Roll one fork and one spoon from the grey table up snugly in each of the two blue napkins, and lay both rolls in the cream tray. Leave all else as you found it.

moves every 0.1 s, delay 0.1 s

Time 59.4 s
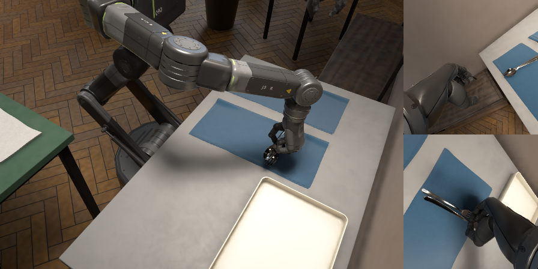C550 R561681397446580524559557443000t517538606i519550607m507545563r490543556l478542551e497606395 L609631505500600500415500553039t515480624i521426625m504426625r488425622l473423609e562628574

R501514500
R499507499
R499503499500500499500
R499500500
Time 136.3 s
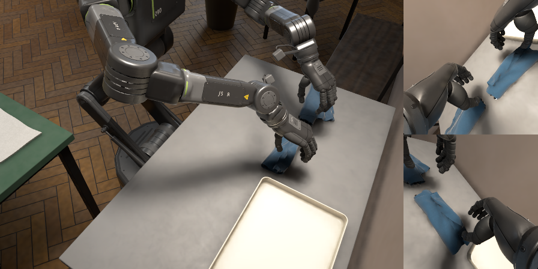C550 R568670385506600498598494481047t515516624i521578625m504577625r487578622l472580609e468597374 L589662425504600495437506577047t515485624i521422625m504422625r487422621l472420610e558637521

R500500511501507501500 L512478552501494501500e512494539
R500500511500507501500 L512479552501494501500
R499500510500507501500 L513478552501494501500
R499501511500507501500 L513479553502494502500
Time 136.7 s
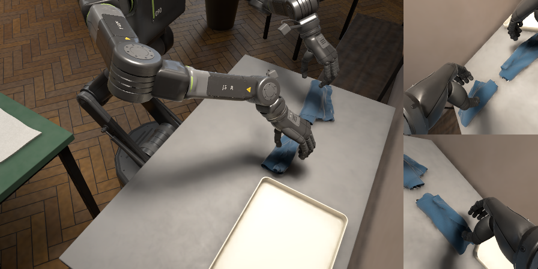C550 R568671389504600498596496471047t515516624i521578625m504577625r487578622l472580609e471597375 L594653448504600496429505571047t515485624i521422625m504422625r487422621l472420610e564635542

R500501510500507501500 L513479552502495502500
R500501511500507501500e510498505 L512479551501495501500
R499501511500507501500 L512478552501494501500
R499500511500507501500 L512478552501494501500
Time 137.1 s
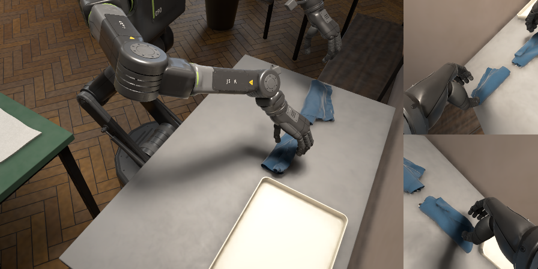C550 R568672393502600498592497461047t515516624i521578625m504577625r487578622l472580609e474597377 L599645469503600498424503565047t515485624i521422625m504422625r487422621l472420610e565632557

R499501510501507501500 L512478551501494501500
R500501510501507501500 L512479551501494501500
R499501509500506501500 L512480550501494501500e496485534
R499501508500505501500 L510482544501495501500
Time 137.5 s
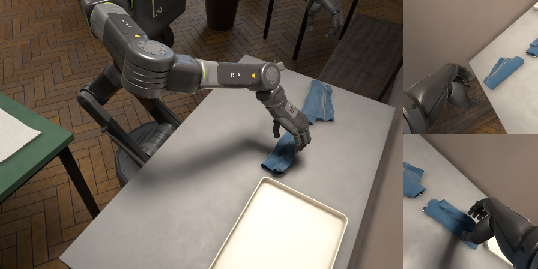C550 R568673397501600499588499452047t515516624i521578625m504577625r487578622l472580609e477598379 L605637490501600499419502558047t515485624i521422625m504422625r487422621l472420610e563627571

R499501507500505501500 L509483537501496501500
R499500505500504500500 L505488525
R499499503 L503492516500498500500
R499499501501501500500 L501496508500499500500
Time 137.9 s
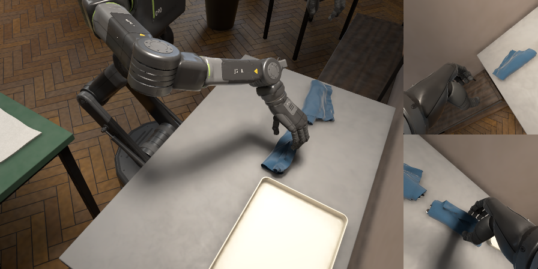C550 R568673399500600499585499447047t515516624i521578625m504577625r487578622l472580609e479598380 L608631503500600500416500554047t515485624i521422625m504422625r487422621l472420610e562624578

L500497503
R499499500500500500500
hold
hold
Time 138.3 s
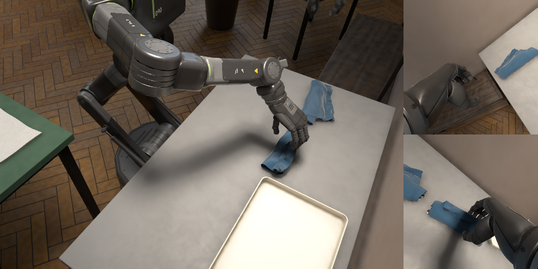C550 R568673400500600500585500447047t515516624i521578625m504577625r487578622l472580609e479598380 L608630505500600500416500554047t515485624i521422625m504422625r487422621l472420610e561623579

hold
hold
R499499498 L498499499
L497499498
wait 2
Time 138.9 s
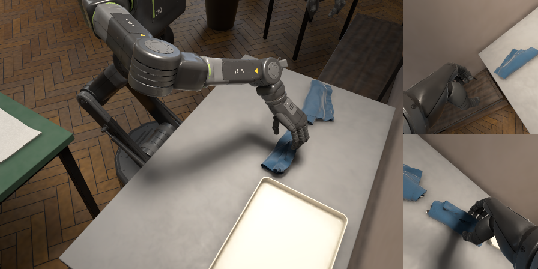C550 R568673399500600499585500447047t515516624i521578625m504577625r487578622l472580609e479598380 L608631504500600500416500554047t515485624i521422625m504422625r487422621l472420610e561623579

hold
R493501505t500497500i500503500m500503500r500503500l500503500
R487505510t500492500i500508500m500509500r500508500l500509500
R483512514t500489500i500511500m500511500r500511500l500510499
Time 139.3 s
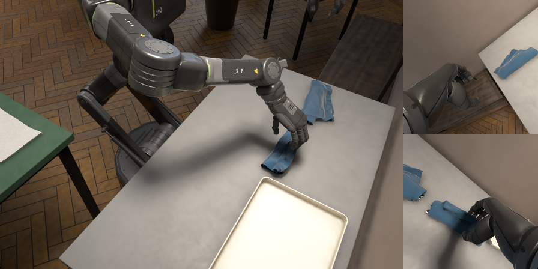C550 R566674401500600499585500447049t515515624i521579625m504579625r487580622l472582609e479599379 L608631504500600500416500554047t515485624i521422625m504422625r487422621l472420610e561623579

R483516513501501500500i500508500e497507498
R493516506l500503499e502506501
R505512497
R514507491
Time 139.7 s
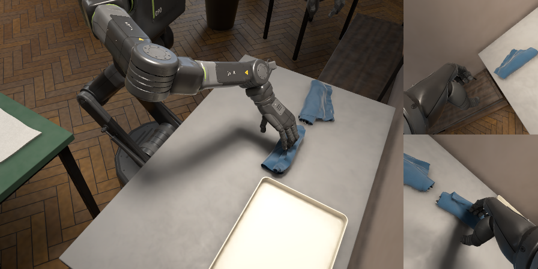C550 R562679404500600500584500446068t515505624i521588625m504589625r487589622l472590608e478601379 L608631504500600500416500554047t515485624i521422625m504422625r487422621l472420610e561624579

R517503489
R516503490 L499498500
R513507491
R507510494
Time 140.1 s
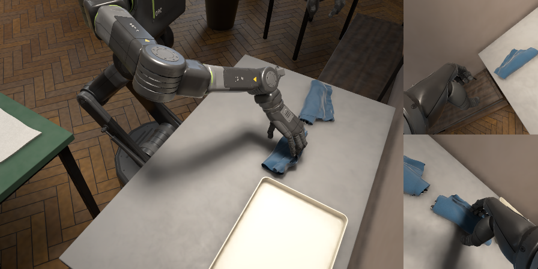C550 R568682401500600500584500446069t515505624i521589625m504589625r487589622l472591608e482603381 L608631504500600500416500554047t515485624i521422625m504422625r487422621l472420610e561623579

R502512498
R499510500
R498507500
hold
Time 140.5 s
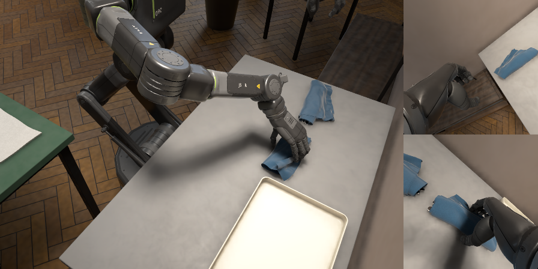C550 R571687399500600500584500446069t515505624i521589625m504589625r487589622l472591608e483606382 L608630504500600500416500554047t515485624i521422625m504422625r487422621l472420610e561623579

hold
hold
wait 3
Rt500503500i500498500m500499500r500499500l500498501
Rt500507500i500494500m500495500r500495500l501492501
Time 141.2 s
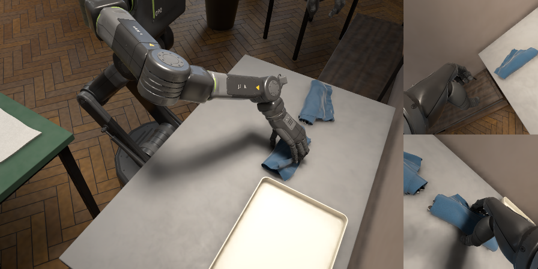C550 R570688399500600500584500446069t515505624i521589625m504589625r487589622l472591608e483607382 L608630504500600500416500554047t515485624i521422625m504422625r487422621l472420610e561623579

hold
Rt500506500i500495500m500495500r500495500l500495500
Rt500504500i500495500m500495500r500495500l500497500
Rt500504500i500495500m500495500r500495500l500496500
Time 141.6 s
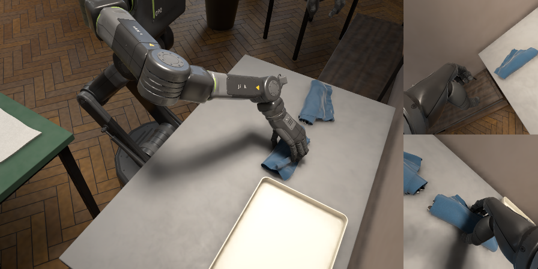C550 R570688399500600500584500446056t515512624i521582625m504583625r487584622l473584609e483607382 L608630504500600500416500554047t515485624i521422625m504422625r487422621l472420610e561623579

Rt500504500i500495500m500495500r500495500l500496500
Rt500504500i500495500m500495500r500495500l500496500
Rt500504500i500495500m500495500r500495500l500496500
Rt500504500i500495500m500495500r500495500l500496500
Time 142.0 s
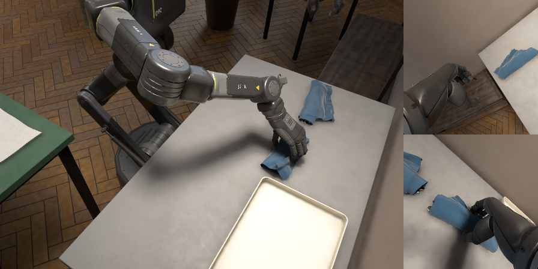C550 R570688399500600500584500446046t515516624i521576625m504577625r487578622l473579609e483607382 L608630504500600500416500554047t515485624i521422625m504422625r487422621l472420610e561623579

Rt500504500i500495500m500495500r500494500l500496500
Rt500504500i500495500m500495500r500494500l500496500
Rt500504500i500495500m500495500r500494500l500496500
Rt500504500i500495500m500495500r500494500l500496500
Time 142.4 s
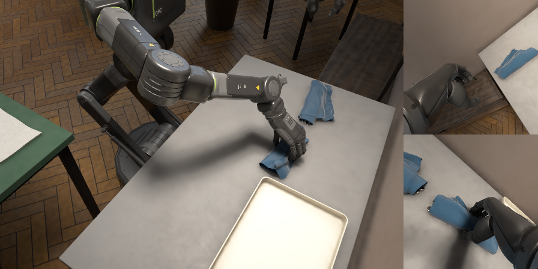C550 R570688399500600500584500446036t515520624i521570625m504571625r487572622l473574609e483607382 L608630504500600500416500554047t515485624i521422625m504422625r487422621l472420610e561623579

Rt500504500i500495500m500495500r500494500l500495500
Rt500504500i500495500m500495500r500494500l500495500
Rt500505500i500495500m500495500r500494500l500495500
Rt500505500i500495500m500495500r500494499l500495500
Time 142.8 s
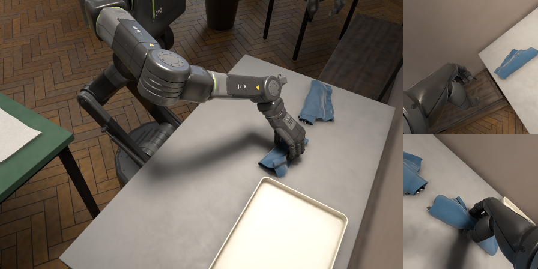C550 R570688399500600500584500446027t515523625i521565625m504565625r487565622l473568609e483607382 L608630504500600500416500554047t515485624i521422625m504422625r487422621l472420610e561623579

Rt500506500i500495500m500495500r500493499l500495500
Rt500506500i500494500m500495500r500494500l500495500
Rt500507500i500494500m500495500r500495500l500495500
Rt500507500i500493500m500494500r500494500l500494500
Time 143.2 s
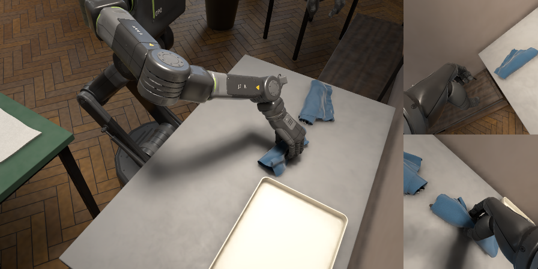C550 R570687399500600500584500446019t515527625i521561626m504560626r487559622l472563609e483607382 L608630504500600500416500554047t515485624i521422625m504422625r487422621l472420610e561623579

Rt500508499i500492499m500494499r500494499l500494500
Rt500504499i500491499m500494499r500494499l500494500
Ri500491498m500494499r500494499l500494500
Ri499497499m500494500r500494500l500494500
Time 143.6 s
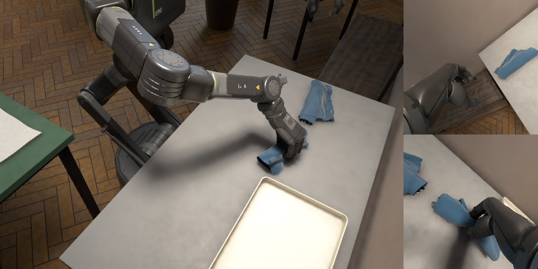C550 R570687399500600500584500446011t515529626i522555627m504555626r487553622l472556610e483607382 L608630504500600500416500554047t515485624i521422625m504422625r487422621l472420610e561623579

Rm500494500l500495500
Rt500508498i499497499m500498499
Rt501521494i499488496m500496497r501498499
Rt503533488i499482493m501493495
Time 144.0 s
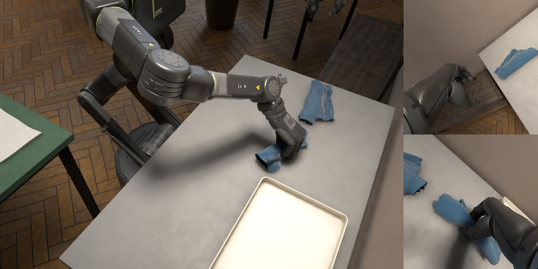C550 R570687399500600500584500446009t516528625i521553626m504551626r487549622l472549610e483607382 L608630504500600500416500554047t515485624i521422625m504422625r487422621l472420610e561623579

Rt504538483i498478490m501491494
Rt504536484m501491495
R499500499
R499497499m501490495e502495501
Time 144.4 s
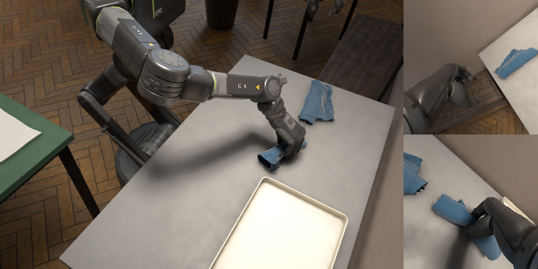C550 R570687399500600500584500446003t516533624i521552626m504551625r487549622l472549610e483607382 L608630504500600500416500554047t515485624i521422625m504422625r487422621l472420610e561623579

R499492500t503535484i497478490m501489495
R499480497
R499467493t503535484
R498457484t503536483m501489494
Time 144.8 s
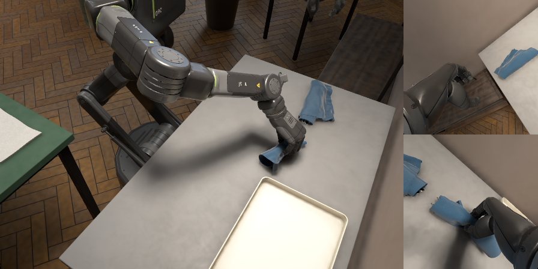C550 R570683398500600500584500446003t516533624i522551626m503551626r487549622l472549610e482602381 L608631504500600500416500554047t515485624i521422625m504422625r487422621l472420610e561623579

R496452476i497478489e484474491
R492458463500499501500e479477489
R487470454501498502500e476485488
R482486446502498503500e474497487
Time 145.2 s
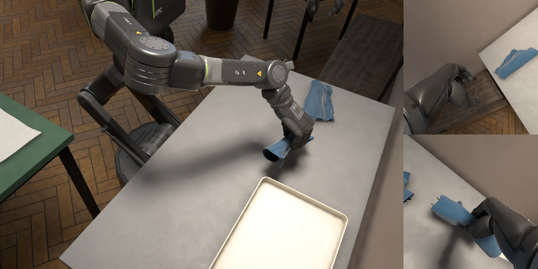C550 R569667390500600500584500446002t516534624i521552626m501550626r487549622l472549610e476595378 L608630504500600500416500554047t515485624i521422625m504422625r487422621l472420610e561623579

R481494444502498503500e476501489
R480500443502498503500e480504491
R479501443502498503500i498477489
R479502443502498504500 L499499501
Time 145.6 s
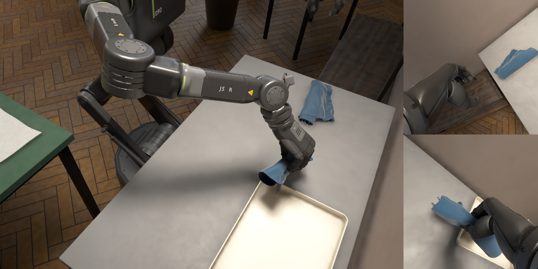C550 R561664365495600503586506449002t516534624i521552626m501550626r487549622l472549610e465595373 L608631504500600500416500554047t515485624i521422625m504422625r487422621l472420610e561624579

R480501445502498504500
R483505447502498503500
R485510449501498503500
R494519459
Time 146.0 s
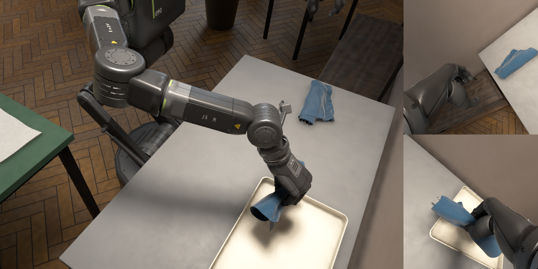C550 R554667342490599506587512452002t516534624i521552626m501550626r487549622l472549610e464601372 L608630504500600500416500554047t515485624i521422625m504422625r487422621l472420610e561623579

R505527473
R513530483497500497500
R517526488495500492500
R517520489493500488500e510518507
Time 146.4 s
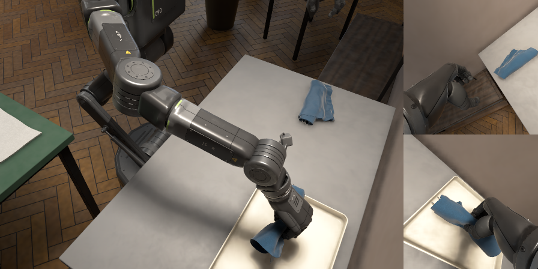C550 R555676332490599506587512452002t516534624i521552626m501550626r487549622l472549610e471608375 L608630504500600500416500554047t515485624i521422625m504422625r487422621l472420610e561623579

R517516489492500486500e505516506
R515511491491500486500
R512509493492500487500
R508505495494500489500
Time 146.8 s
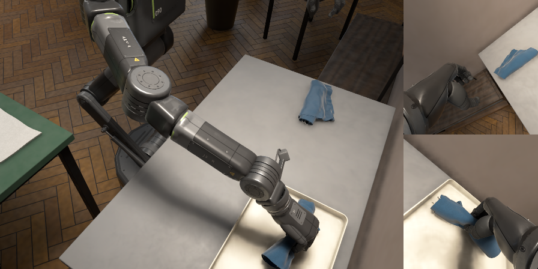C550 R563684327507600496588492452002t516534624i521552626m501550626r487549622l472549610e473615378 L608630504500600500416500554047t515485624i521422625m504422625r487422621l472420610e561623579

R505504497496500492500
R502502499
R500501500
hold
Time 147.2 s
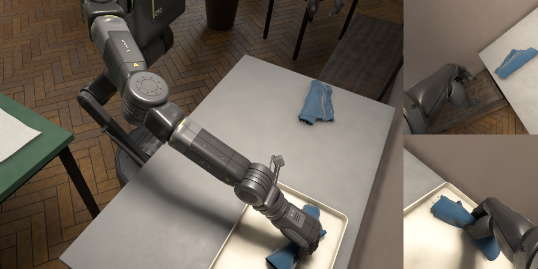C550 R566685325518598490586479453002t516534624i521552626m501550626r487549622l472549610e472619378 L608630504500600500416500554047t515485624i521422625m504422625r487422621l472420610e561623579

hold
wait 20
Rt503534485i498478490m503490495r500499500l500501500
Rt501519493i499493497m502500498r500504500l499506501
Rt500494500i500513501m502517501r499520501l498522501
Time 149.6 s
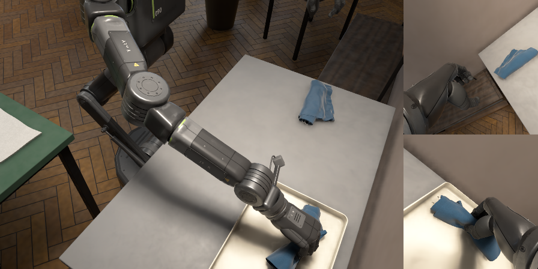C550 R566685325518598490586479453002t516534624i521552626m502550626r487549622l472550610e472619378 L608630504500600500416500554047t515485624i521422625m504422625r487422621l472420610e561623579

Rt499480500i500525499m501523500r500525500l500529500
Rt499477500i500525498m502527499r500526500
Rt499479500m501516499r501514499
Rt500485499i500506499m501507499l501505499
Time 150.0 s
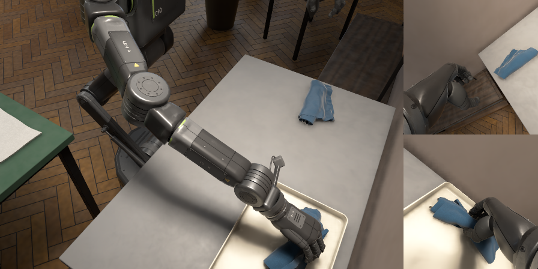C550 R566685325518598490586479453042t515519624i521576625m504576625r487576623l471578610e472619378 L608630504500600500416500554047t515485624i521422625m504422625r487422621l472420610e561623579

hold
Rt500492500m500499500
Rt500495500
Rt500496501i500500501
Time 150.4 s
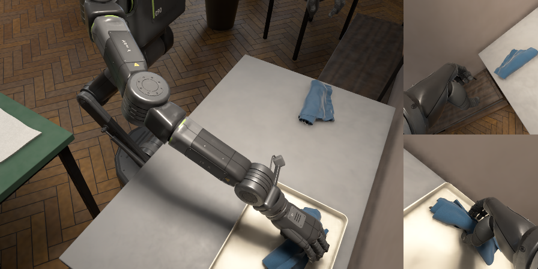C550 R566685325518598490586479453053t515511624i521579625m504579625r488579622l472581609e473618378 L608630504500600500416500554047t515485624i521422625m504422625r487422621l472420610e561623579

Rt500497501
Rt500498501
Rt500499501
R499501501
R499497501t500500501
R499491501
R499479500t500501500
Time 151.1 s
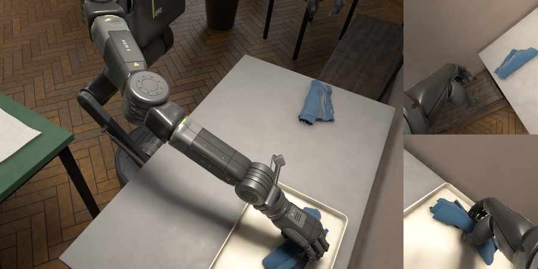C550 R566685325518598490586480453053t515511625i521579626m504579625r488579622l472581609e473618378 L608631504500600500416500554047t515485624i521422625m504422625r487422621l472420610e561623579

R499467502t500503499
R500455506e489470491
R503453515e490466492
R508463531501500501500t500501500
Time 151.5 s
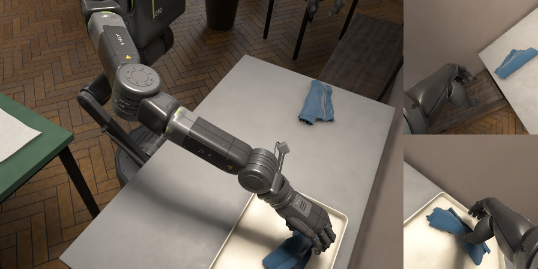C550 R566671326518598490586479453050t515514624i521579626m504579625r488579622l472581609e469610375 L608630504500600500416500554047t515485624i521422625m504422625r487422621l472420610e561623579

R513478546501501502500
R516490554501501503500
R516496556501501502500
R516499556502501502500e513492506
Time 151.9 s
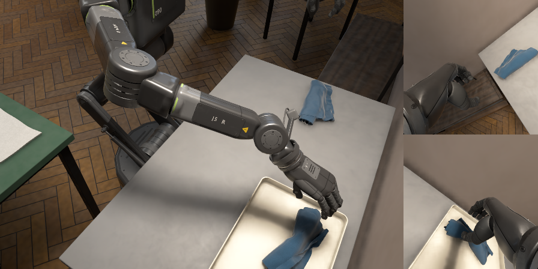C550 R572663344516598491586482452049t515515624i521579626m504579625r488579622l472581609e468600374 L608630504500600500416500554047t515485624i521422625m504422625r487422621l472420610e561623579

R516499557502501502500e519490509
R516498556502501503500
R516498557
R516499556502501502500
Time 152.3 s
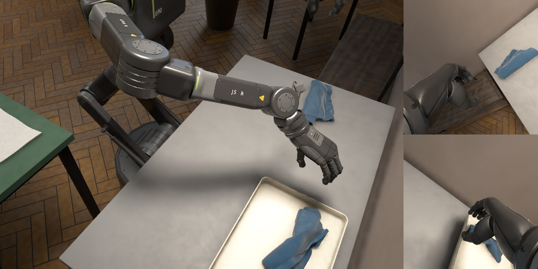C550 R579663370512599493586486451049t515515624i521579626m504579625r488579622l472581609e476596378 L608630504500600500416500554047t515485624i521422625m504422625r487422621l472420610e561623579

R516500555502501502500e525498516
R516498555502500503500e528496519
R515499555501500503500e528497521
R515499556501501502500e528499523
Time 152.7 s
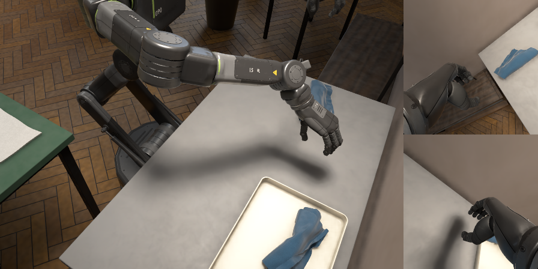C550 R585663389509599495586490450049t515515624i521579626m504579625r488579622l472581609e484595383 L608631504500600500416500554047t515485624i521422625m504422625r487422621l472420610e561623579

R516499556501501502500e531501527
R516499555501501502500e529500529
R516499555502501502500e530501532
R515499554502501502500e527501533
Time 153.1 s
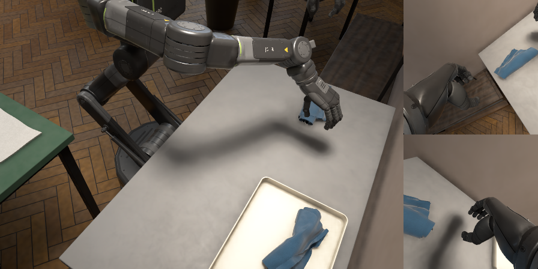C550 R592663415506600496585493448049t515515624i521579626m504579625r488579622l472581609e498595397 L608631504500600500416500554047t515485624i521422625m504422625r487422621l472420610e561623579

R515499554501501502500e526503536
R515498555501500502500e526505539
R515499556501500502500e525506543
R515502554502501502500e522515543
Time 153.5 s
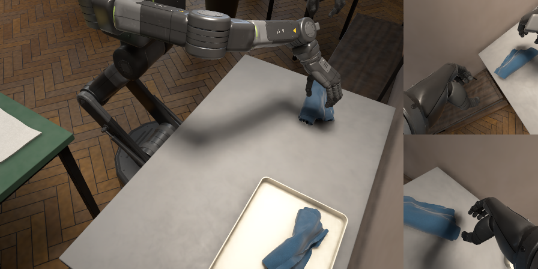C550 R599663437502600498585497447049t515515624i521579626m504579625r488579622l472581609e509597412 L608631504500600500416500554047t515485624i521422625m504422625r487422621l472420610e561623579

R514506550e519526542
R510516539501501501500e513534536
R507521526e507533528
R502521512e504529517
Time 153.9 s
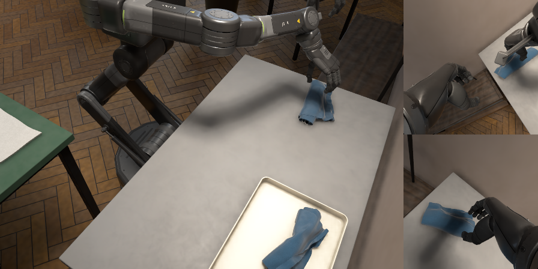C550 R604669454500600500584500446049t515515624i521579626m504579625r488579622l472581609e514608427 L608631504500600500416500554047t515485624i521422625m504422625r487422621l472420610e561623579

R500515504500500500500e499521508
Re499511503
hold
R499499499
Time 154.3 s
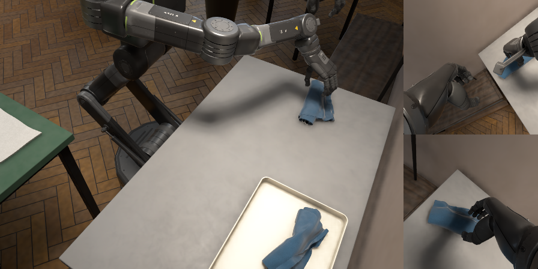C550 R604673455500600500584500446049t515515624i521579626m504579625r488579622l472581609e514613428 L608631504500600500416500554047t515485624i521422625m504422625r487422621l472420610e562623579

hold
Rt500499500i500501500m500501500r500502500l500501500
R499503501500498500500t500494500i500506500m500506500r500506500l500506500
R501509502500496500500
R503517503501494500500
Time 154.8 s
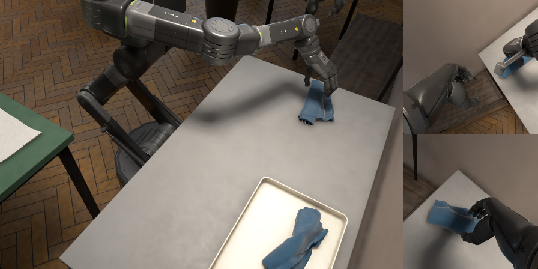C550 R604675455500600500586500448058t515511624i521583626m504583625r487583622l472586609e514615429 L608630504500600500416500554047t515485624i521422625m504422625r487422621l472420610e562624579

R503524503501494499500e498521509
R502526503500495499500e497522510
R500522502
R499515500
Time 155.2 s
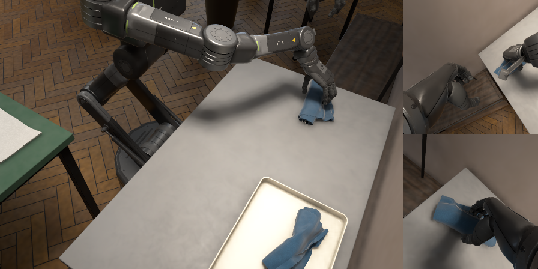C550 R606684457500600500589500454060t515509624i521585626m504584625r487585622l472587609e514621431 L608631504500600500416500554047t515485624i521422625m504422625r487422621l472420610e561623579

R499509499
hold
R499500500
hold
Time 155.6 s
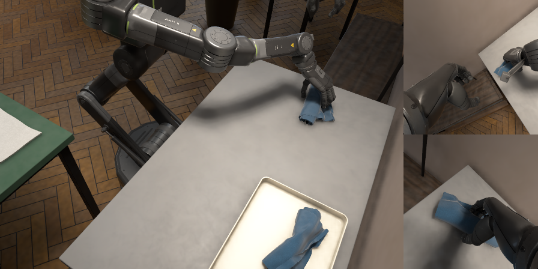C550 R606688456500600500589500454060t515509624i521585626m504584625r487585622l472587609e513623433 L608630504500600500416500554047t515485624i521422625m504422625r487422621l472420610e561623579

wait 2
R498499500
hold
Rm500501501
hold
Rt500503500m500499501r500499500
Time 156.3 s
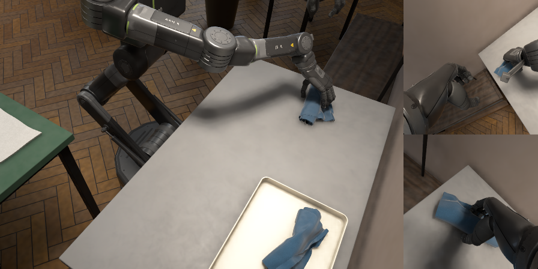C550 R606688457500600500589499454061t515509624i521585626m504585625r487585622l472587609e513623433 L608631504500600500416500554047t515485624i521422625m504422625r487422621l472420610e561623579

Rt500506500i500497500m500495500r500495500l500496500
hold
Rt500505500i500496500m500495500r500495500l500496500
Rt500504500i500496500m500495500r500495500l500496500
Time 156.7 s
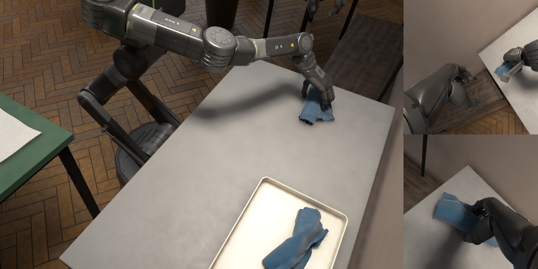C550 R606688457500600500589499454053t515514624i521583626m504581625r488580622l472583609e513623433 L608631504500600500416500554047t515485624i521422625m504422625r487422621l472420610e561623579

Rt500504500i500496500m500495500r500495500l500496500
Ri500495500m500495500r500495500l500496500
Rt500504500i500495500m500495500r500494500l500496500
Ri500494500m500495500r500494500l500496500
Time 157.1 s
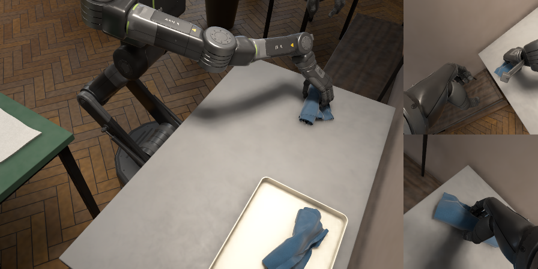C550 R606688457500600500589499454043t515518624i521577626m504575625r488574622l472578609e513623433 L608631504500600500416500554047t515485624i521422625m504422625r487422621l472420610e562623579

Rt500504500i500494500m500495500r500494500l500496500
Rt500504500i500494500m500495500r500494500l500496500
Rt500504500i500493500m500495500r500494500l500496500
Rt500504500i500493500m500495500r500494500l500495500
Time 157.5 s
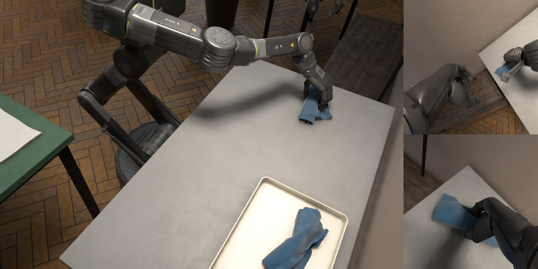C550 R606688457500600500589499454033t515522624i521571626m504569625r488567622l472573609e513623433 L608631504500600500416500554047t515485624i521422625m504422625r487422621l472420610e561623579

Rt500505500i500493500m500495500r500494499l500495500
Ri500492499m500495500r500494499l500495500
Rt499505500i500492499m500495500r500494500l500494500
Rt499506500i500492500m500495500r500495500l500494500
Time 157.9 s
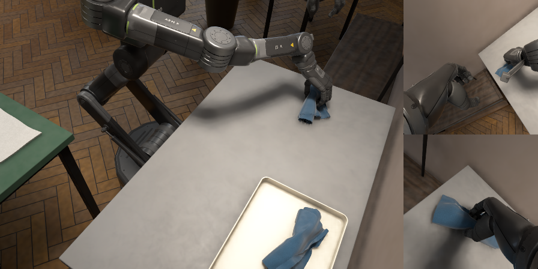C550 R606688457500600500589499454024t515525625i521564626m504563625r487560622l472567610e513623433 L608631504500600500416500554047t515485624i521422625m504422625r487422621l472420610e561623579

Rt500507500m500495500r500495500l500494500
Rt500508499i500492499m500495500r500494500l500494500
Rt500503499i500497499m500494500l500494500
Rm500494500r500494500l501494500
